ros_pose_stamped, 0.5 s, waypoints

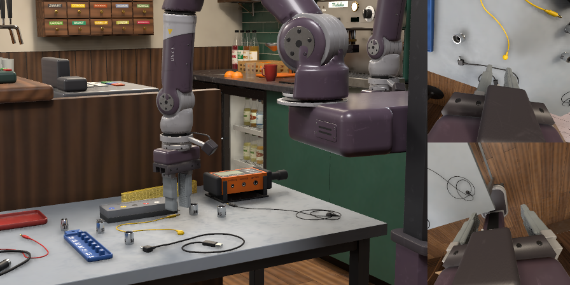R 322 -137 178, 0 0 -100, 0 -100 0, 94. L 321 374 77, 0 0 -100, 42 -91 0, 29. Base. Camera -1064 791 455, 93 -34 -17, -34 -94 -1
right_pose: {position: {x: 0.3218, y: -0.1371, z: 0.1780}, orientation: {x: -1.000, y: 0.000, z: 0.001, w: 0.000}}
right_gripper: {position: 0.0940}
left_pose: {position: {x: 0.3211, y: 0.3740, z: 0.0766}, orientation: {x: 0.977, y: 0.214, z: 0.002, w: 0.002}}
left_gripper: {position: 0.0295}
base: {forward: 0.0000, left: 0.0000, turn_left: 0.000}

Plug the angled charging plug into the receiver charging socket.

right_pose: {position: {x: 0.3216, y: -0.1365, z: 0.1781}, orientation: {x: -1.000, y: 0.000, z: 0.000, w: 0.000}}
left_pose: {position: {x: 0.2469, y: 0.4581, z: 0.0519}, orientation: {x: 0.974, y: 0.227, z: 0.001, w: -0.002}}
left_gripper: {position: 0.0335}
base: {forward: 0.0001, left: 0.0000, turn_left: -0.001}
